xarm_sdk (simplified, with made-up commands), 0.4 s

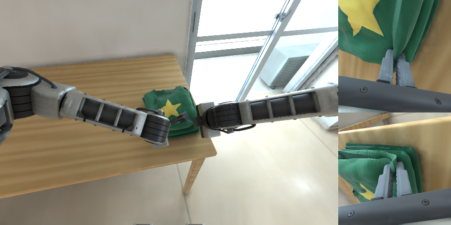R 450 -107 56, 51 20 -84, -82 -17 -54, 8. L 420 37 56, 55 3 -83, -82 -18 -55, 7. Base. Head 0 50. Camera 117 0 515, 64 0 -77, 0 -100 0
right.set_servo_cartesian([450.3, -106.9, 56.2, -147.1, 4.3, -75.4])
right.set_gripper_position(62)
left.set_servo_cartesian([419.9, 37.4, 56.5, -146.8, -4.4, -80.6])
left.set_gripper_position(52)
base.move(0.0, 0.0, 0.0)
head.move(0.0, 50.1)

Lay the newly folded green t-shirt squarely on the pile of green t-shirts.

right.set_servo_cartesian([447.5, -107.9, 53.2, -147.2, 4.2, -75.4])
right.set_gripper_position(54)
left.set_servo_cartesian([416.7, 36.4, 53.3, -146.8, -4.5, -80.6])
left.set_gripper_position(24)
